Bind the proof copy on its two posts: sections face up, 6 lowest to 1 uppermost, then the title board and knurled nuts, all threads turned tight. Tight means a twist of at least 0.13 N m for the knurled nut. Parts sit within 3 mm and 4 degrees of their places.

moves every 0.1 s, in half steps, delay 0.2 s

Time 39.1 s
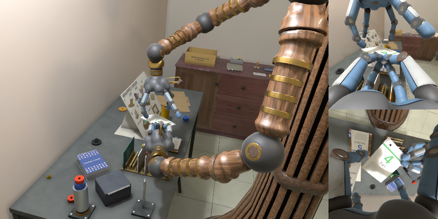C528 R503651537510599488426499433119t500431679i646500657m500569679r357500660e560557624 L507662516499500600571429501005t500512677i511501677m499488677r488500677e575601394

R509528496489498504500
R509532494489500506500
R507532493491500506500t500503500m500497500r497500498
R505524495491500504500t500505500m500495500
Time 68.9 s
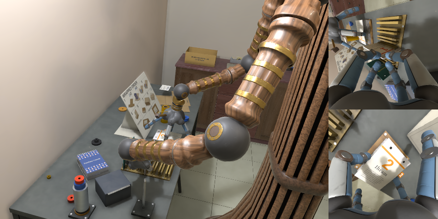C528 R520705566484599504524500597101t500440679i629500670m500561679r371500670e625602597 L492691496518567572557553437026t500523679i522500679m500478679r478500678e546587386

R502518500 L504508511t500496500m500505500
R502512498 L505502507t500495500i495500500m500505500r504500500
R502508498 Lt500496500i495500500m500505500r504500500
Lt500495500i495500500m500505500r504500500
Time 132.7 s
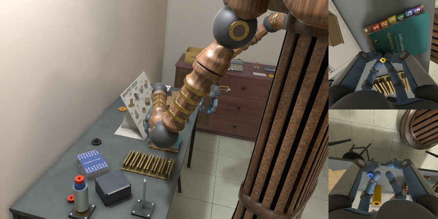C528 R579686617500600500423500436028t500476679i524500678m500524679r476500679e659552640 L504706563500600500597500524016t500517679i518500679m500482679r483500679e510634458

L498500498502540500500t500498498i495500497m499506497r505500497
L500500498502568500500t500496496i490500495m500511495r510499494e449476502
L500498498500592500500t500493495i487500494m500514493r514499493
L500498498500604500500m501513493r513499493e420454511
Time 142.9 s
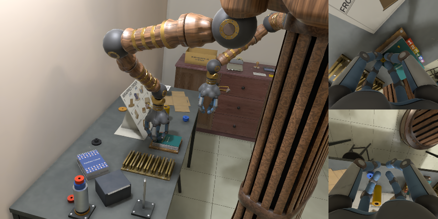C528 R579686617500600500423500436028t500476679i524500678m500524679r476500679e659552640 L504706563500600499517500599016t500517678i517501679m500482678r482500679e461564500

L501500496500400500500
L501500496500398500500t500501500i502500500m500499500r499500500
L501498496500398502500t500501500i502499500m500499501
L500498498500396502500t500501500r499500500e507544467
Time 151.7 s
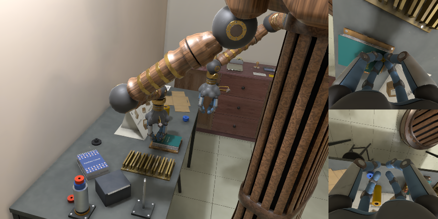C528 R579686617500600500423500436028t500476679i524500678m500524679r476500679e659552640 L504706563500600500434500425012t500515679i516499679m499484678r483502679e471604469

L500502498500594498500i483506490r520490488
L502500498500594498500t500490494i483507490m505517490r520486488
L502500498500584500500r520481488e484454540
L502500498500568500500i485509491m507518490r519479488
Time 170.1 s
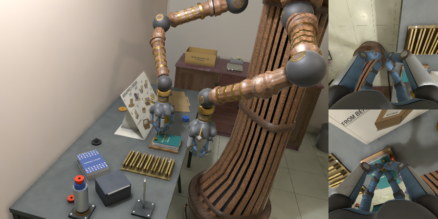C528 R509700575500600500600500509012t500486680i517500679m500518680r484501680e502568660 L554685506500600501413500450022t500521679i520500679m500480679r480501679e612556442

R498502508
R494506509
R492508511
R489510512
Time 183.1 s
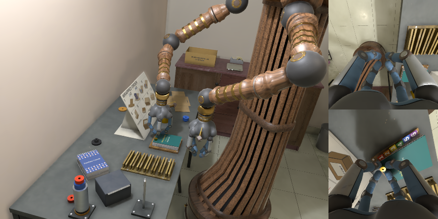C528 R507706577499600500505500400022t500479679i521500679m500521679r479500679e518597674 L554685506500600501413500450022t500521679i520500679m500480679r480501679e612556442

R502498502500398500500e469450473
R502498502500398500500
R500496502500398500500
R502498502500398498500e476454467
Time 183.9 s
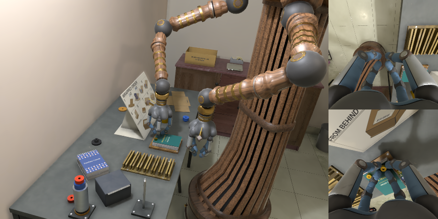C528 R507706577499600500600501505022t500479679i522500679m500521679r479500679e504575663 L554685506500600501413500450022t500521679i520500679m500480679r480501679e612556442

R502500502500472500500t500505500i495500500m500495500r505500500
Rt500501500i495500500m500495500r505500500
R502498502500516500500i500500499m501500500r503500500e502504498
R502500502500538500500t500504498i495500497m501494497r505500497
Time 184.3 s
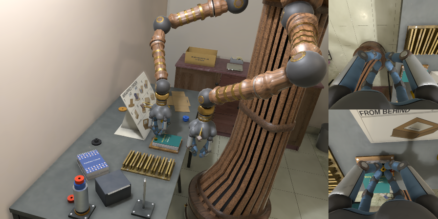C528 R507706577499600500588501548014t500483679i518500679m499517679r483500679e503571659 L554685506500600501413500450022t500521679i520500679m500480679r480501679e612556442

R502500502500564500500t500507496i490500494m500490494r509500494
R502500502498588500500t500509495i487500493m499487492r512500492e514536523
R502500502498600500500i487501493
R502498502500604500500r510499494
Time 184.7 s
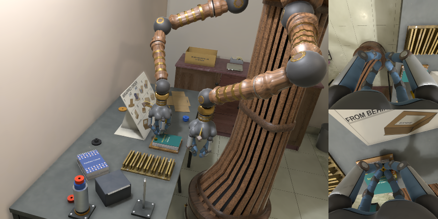C528 R507706577500600500597500523012t500484679i517499679m500516679r485500679e504574661 L555685506500600501413500450022t500521679i520500679m500480679r480501679e612556442

R504498503500604500500i488501494e526546523
R504498503500604500500
R502498502500606500500
R502500502500606502500e531550518
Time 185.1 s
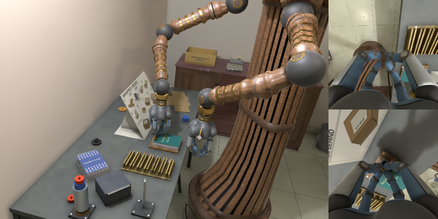C528 R507706577500600500586500449011t500485679i516500678m500515678r485500678e508583668 L554685506500600501413500450022t500521679i520500679m500480679r480501679e612556442

R502500502500604502500
R502498500498604500500
R502498500498606500500e540552512
R502498502500606502500
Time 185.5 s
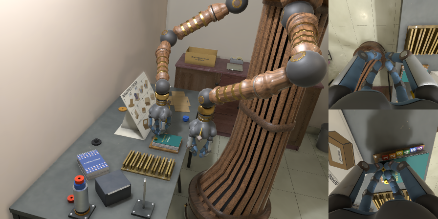C528 R507706577500600500524500403011t500485679i516500679m499515678r485500678e515594673 L555685506500600501413500450022t500521679i520500679m500480679r480501679e612556442

R502498500500604502500
R502500502500604500500e548554503
R502500502500606500500
R502498502500606502500e554552496
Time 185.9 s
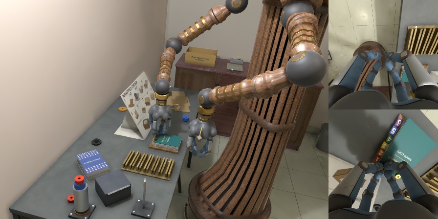C528 R507706577500600500447500415011t500485679i516500679m499515678r485500678e525606676 L554685506500600501413500450022t500521679i520500679m500480679r480501679e612556442

R502498500500604502500
R502498500500604502500e558548487
R502500502500606502500
R502498502500606502500e559542479
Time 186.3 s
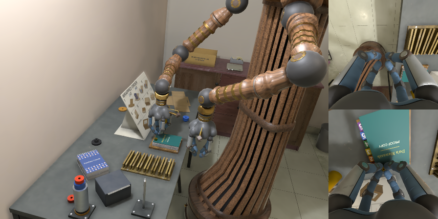C528 R507706577500600500402500479011t500485679i516500679m499515678r485500678e537618676 L554685506500600501413500450022t500521679i520500679m500480679r480501679e612556441

R502498502500604502500
R502500502500604502500e556536472
R502498502500604502500
R502498502500604502500e551528469
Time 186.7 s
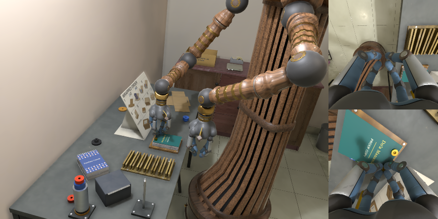C528 R507706577500600500417500555011t500485678i516500679m499515678r485500678e551627672 L555685506500600501413500450022t500521679i520500679m500480679r480501679e612556442

R502498502500592502500
R502498502500572502500m501489494
R502498502500544500500
hold
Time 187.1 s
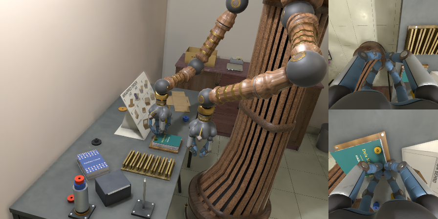C528 R507706577500600500478500597011t500485678i516500679m499515678r485500678e563634666 L555685506500600501413500450022t500521679i520500679m500480679r480501679e612556442

R502498502500502502500
R502498502500500502500
hold
Ri489500494m500490495
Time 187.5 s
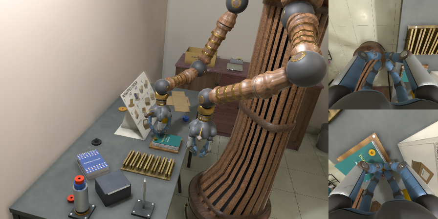C528 R507706577500600500497500600011t500485678i516500679m500515678r485500678e567636664 L554685506500600501413500450022t500521679i520500679m500480679r480501679e612556442

R502498502500498500500t500504498i495500497m500495497r505500497
R502498502500496500500t500499500i501500500m500500499r499500500e483494503
R502498502500484500500m500501500
R502498502500464500500t500498500i501500500m500501500r499500500
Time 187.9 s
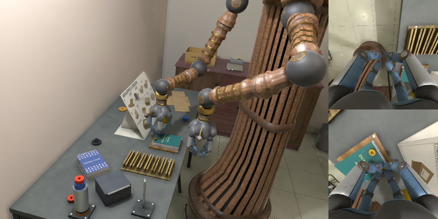C528 R507706577500600500497500600012t500484679i516500679m500516679r485500678e567636664 L554685506500600501413500450022t500521679i520500679m500480679r480501679e612556442

R502498502500438500500t500498500i502500500m500502500r498500500e464484515
R502498502500412500500t500497500i503500500m500503500r497500500
R500498502500398500500i503499500e440468527
R502498502500396500500t500498500r498500500
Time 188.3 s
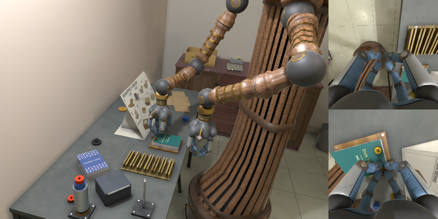C528 R507706577499600500462500593017t500482679i519500679m499518679r482500679e562634667 L555685506500600501413500450022t500521679i520500679m500480679r480501679e612556442

R501498504500394498500i501500500m501501500e430458525
R502498502500394498500r499500500
R499498504500394498500r499500500e429450517
R502498502500394498500
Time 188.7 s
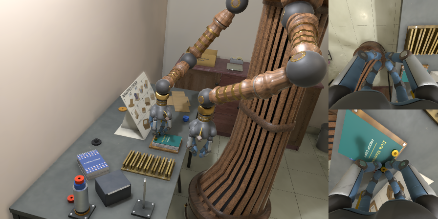C528 R507706577499600500407499537021t500479679i521500679m500521679r480500679e550627673 L555685506500600501413500450022t500521679i520500679m500480679r480501679e612556442

R500498502500396498500e435446508
R502498502498396498500
R499498504500394498500e439444500
R502498502500394500500
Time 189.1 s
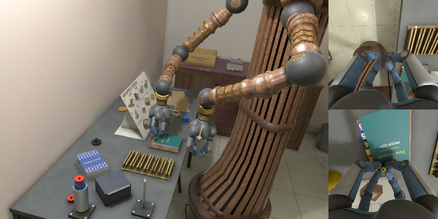C528 R507706577499600501408499460022t500479679i521500679m500521679r479500679e536616676 L554685506500600501413500450022t500521679i520500679m500480679r480501679e612556442

R500496502500394500500e445442489
R500498502500394498500
R500498502500394498500e452444482
R502498502500394498500
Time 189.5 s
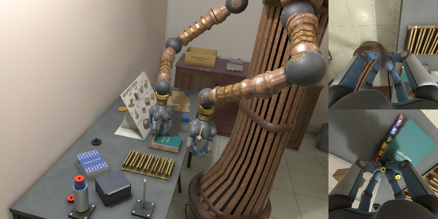C528 R507706577499600500466500406022t500479679i521500679m500521679r479500679e523604676 L554685506500600501413500450022t500521679i520500679m500480679r480501679e612556442

R502496502500394500500e460446478
R502498502500396500500
R502498502500396500500
R502498502500394498500e467448469
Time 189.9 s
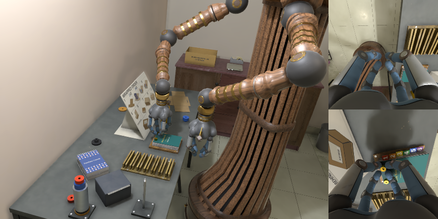C528 R507706577499600500544500410022t500479679i521500679m500521679r479500679e514592672 L554685506500600501413500450022t500521679i520500679m500480679r480501679e612556442

R502498502500396498500
R500498502500398500500
R502498502500398500500e480458469
R502498502500398500500
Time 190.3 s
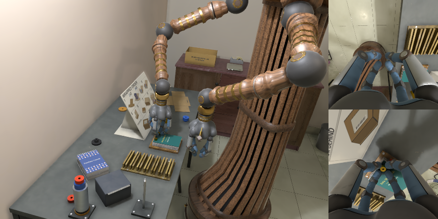C528 R507706577500600500595500468022t500479679i521500679m500521679r479500679e507581667 L554685506500600501413500450022t500521679i520500679m500480679r480501679e612556442

R502498502500412500500t500505500i495500500m500495500r505500500
R502498502500436500500e491476476
R500498502500464500500t500505500i494500500m500495500r505500500
R502500502t500500499i499500500m500499500r505500500
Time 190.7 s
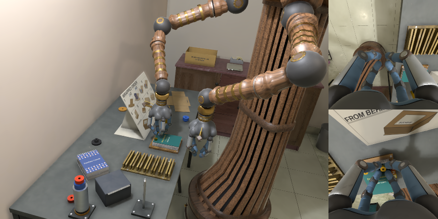C528 R507706577499600500593501536017t500482679i519500679m500519679r481500679e503573661 L554685506500600501413500450022t500521679i520500679m500480679r480501679e612556442

R502500502500510500500t500502499i496500498m500497498r502500499
R502500502500532500500t500505497i492500495m500492496r506500496
R501500504500556500500t500509496i488500493m500488494r510500494
R502500502498580500500i487500493m500487493r512500493e513532519
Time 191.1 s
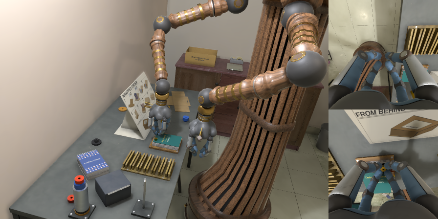C528 R507706577499600500592500540014t500483679i517500680m500517679r484500679e503571659 L555685506500600501413500450022t500521679i520500679m500480679r480501679e612556442

R502500502498596500500t500508496
R502500502500602500500i488501494m499488494r511499494
R502500502500604500500i488502494m498489494
R504500503500606502500r510498494e526546523
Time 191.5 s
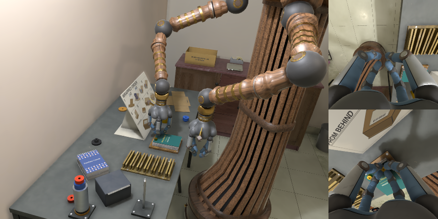C528 R507706577500600500598500479011t500485678i516499679m501516679r485501678e505577664 L554685506500600501413500450022t500521679i520500679m500480679r480501679e612556442

R504500503500606502500
R502500502500604500500
R502500502498604500500e535552517
R502500502498606500500
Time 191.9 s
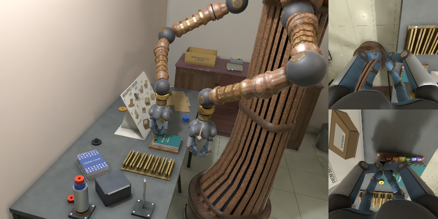C528 R507706577499600500553500415011t500485678i516500679m500516679r485500678e511588670 L554685506500600501413500450022t500521679i520500679m500480679r480501679e612556442

R502500502500606500500
R502500502500604500500e541552508
R502500500500604502500
R502500500500606502500e546552503
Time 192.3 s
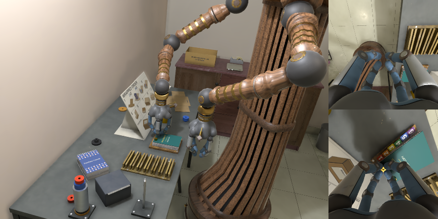C528 R507706577500600500477500403011t500485678i516500679m500516679r485500678e520600675 L555685506500600501413500450022t500521679i520500679m500480679r480501679e612556442

R502498502500606500500
R502500502500604500500
R502500502500604502500e556550493
R502498502500606502500
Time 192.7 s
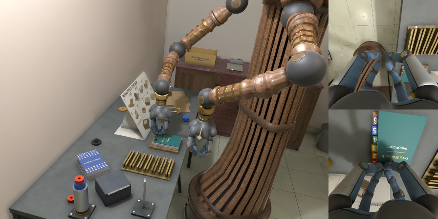C528 R507706577501600500414501449011t500485678i516500679m500516679r485500678e530611676 L554685506500600501413500450022t500521679i520500679m500480679r480501679e612556442

R502500502500606502500e558546483
R502500502500604502500
R502498502500604502500i489503494r511498495e558542477
R502498502500604502500
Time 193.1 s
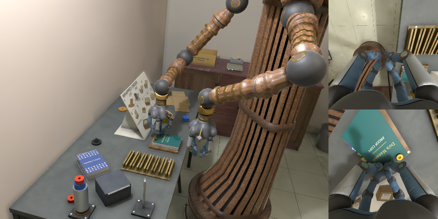C528 R507706577500600500403500526011t500485678i516500679m500516679r485500678e543622675 L555685506500600501413500450022t500521679i520500679m500480679r480501679e612556442

R502500502500604502500e555534470
R502500502500606500500
R502500502500598500500e543522470
R502500502502578502500
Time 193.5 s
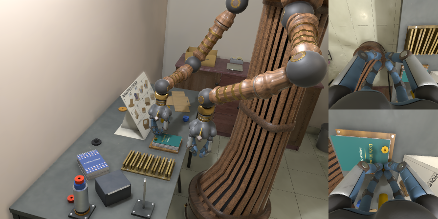C528 R507706577500600500451500587011t500485678i516500679m500516679r485500679e557631670 L555685506500600501413500450022t500521679i520500679m500480679r480501679e612556442

R502500502502552502500
R502500502500524502500
hold
hold
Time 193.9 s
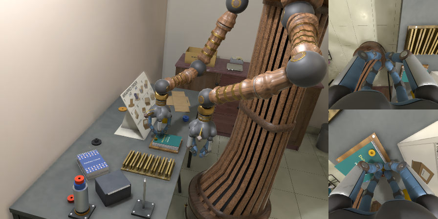C528 R507706577500600500500500600011t500485678i516501679m500516679r485499679e565635664 L555685506500600501413500450022t500521679i520500679m500480679r480501679e612556442

R502498502t500505497i493501496m499493496r507499496
R502498502500492500500t500501499i499500499m500499499r501500499
R502498502500474500500t500499500i501500500m500501500r499500500
R502498502500454500500t500499500i501500500m500501500r499500500e469486514
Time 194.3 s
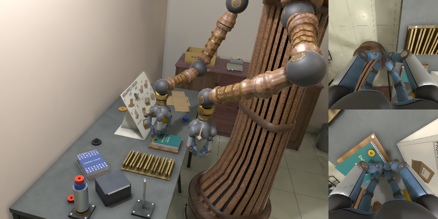C528 R507706577500600500500500600012t500484679i516500679m500516679r484499679e566636664 L554685506500600501413500450022t500521679i520500679m500480679r480501679e612556442

R502498502500428500500t500498500i502500500m500502500r498500500
R502498502500406500500t500497500i502500500m500502500r497500500e444472526
R502498502500396500500t500497500i503500500m500503500r497500500
R499498504500392500500e431460527
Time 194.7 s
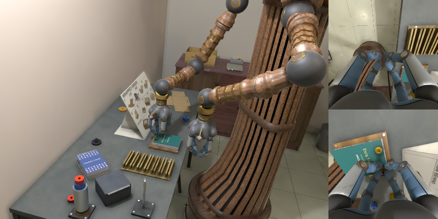C528 R507706577500600500458500591017t500482679i519501679m500519679r482499679e561633667 L554685506500600501413500450022t500521679i520500679m500480679r480501679e612556442

R500498502500392498500r498500500
R499498504500394498500e431452519
R502498502498394498500t500499500
R502498502498394498500i500499500e433448511
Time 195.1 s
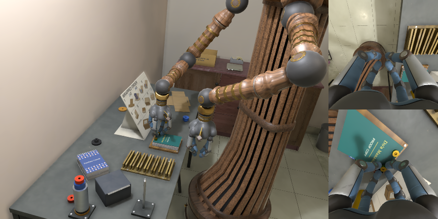C528 R507706577499600501405499532022t500480679i521501679m500521679r479499679e548626673 L554685506500600501413500450022t500521679i520500679m500480679r480501679e612556442

R502498502500394500500r500501500
R500498502500394500500e437444500
R502498500500394498500
R500498502500394498500
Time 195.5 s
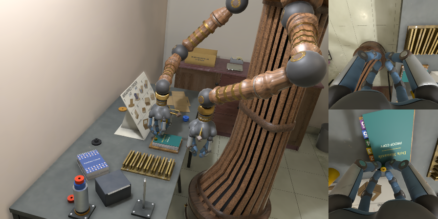C528 R507706577499600500411499454023t500479679i521500679m500521679r479500679e534615676 L554685506500600501413500450022t500521679i520500679m500480679r480501679e612556442

R502498502500394498500e447444490
R502498502500394498500
R502498502500394500500e452444482
R500498502500394500500
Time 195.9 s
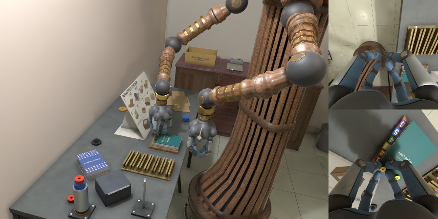C528 R507706577499600500472500404023t500479679i521500679m500521679r479500679e522603675 L554685506500600501413500450022t500521679i520500679m500480679r480501679e612556442

R500498502500394498500i501500500
R502498502500394498500e465446473
R502498502500394500500
R502498502500394500500
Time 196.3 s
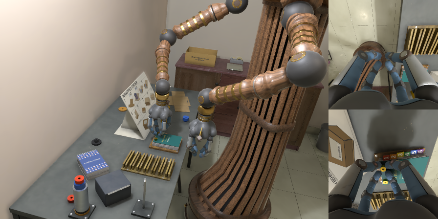C528 R507706577499600500550500413023t500479679i521500679m500521679r479500679e513591672 L554685506500600501413500450022t500521679i520500679m500480679r480501679e612556441

R504498503500396498500e473454470
R502498502500396500500
R500498502500398500500
R502498502500400500500t500502500i498500500m500498500r502500500e482460466
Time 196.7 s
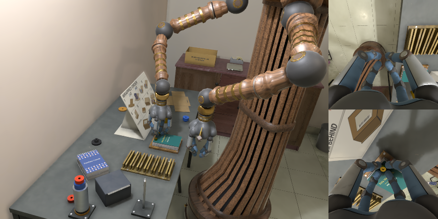C528 R507706577499600500597500475023t500479679i521500679m500521679r479500679e507580666 L554685506500600501413500450022t500521679i520500679m500480679r480501679e612556442

R502498502500420500500t500505500i495500500m500495500r505500500
R501498504500448500500i495500500
R501500504500474500500t500505500i494500500m500494500r505500500
R502500502500496500500t500500499i499500500m501499500r506500500
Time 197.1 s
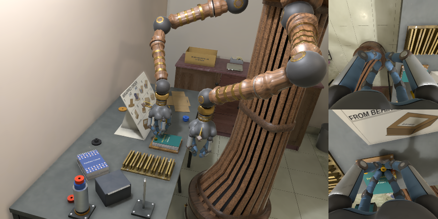C528 R507706577499600500592501539017t500482679i519500679m500518679r482500679e503571660 L554685506500600501413500450022t500521679i520500679m500480679r480501679e612556441

R502500502500520500500t500503498i495500497m501496497r504500497
R502502502500540500500t500506496i491500494m501491494r508500494
R499502504500566500500t500509495i486500492m500487493r511500492e511528514
R502500502498588500500t500508496m500488494
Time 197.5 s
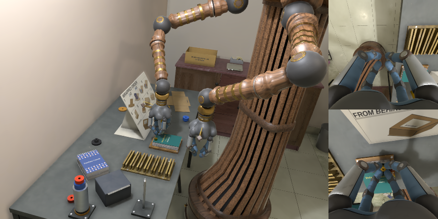C528 R507706577500600500593500537014t500483679i517500679m500517679r484500679e503571659 L555685506500600501413500450022t500521679i520500679m500480679r480501679e612556441

R502498502498600500500i488501494m499489494r511498494
R502498502500604500500i488502494e522544523
R502500502500606500500m498489494
R502500502500606502500
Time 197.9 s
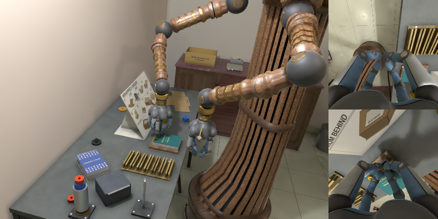C528 R507706577500600500596500471012t500484678i516499678m501515678r485501678e506579665 L554685506500600501413500450022t500521679i520500679m500480679r480501679e612556442

R502498502500604500500e529548520
R502500502500604500500
R502500502500606500500
R502498502500606502500e538552516
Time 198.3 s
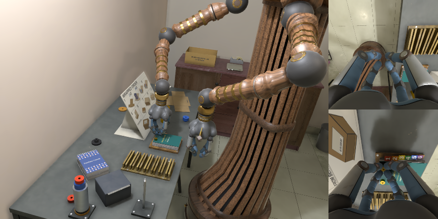C528 R507706577500600500547500412011t500484678i516499679m500516678r485501678e512589671 L555685506500600501413500450022t500521679i520500679m500480679r480501679e612556442

R502500502500604502500
R502500502500604502500i488503493r510497494e543552508
R502498500498606500500
R502500500498606500500e548552503
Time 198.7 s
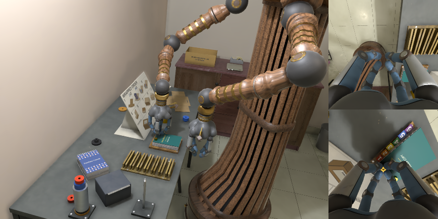C528 R507706577500600500469500405011t500484678i516499679m500515678r485501678e520600675 L554685506500600501413500450022t500521679i520500679m500480679r480501679e612556441

R502500502500604502500
R502498502500604502500i489502494
R502498500500606502500e557550491
R502500500500606500500
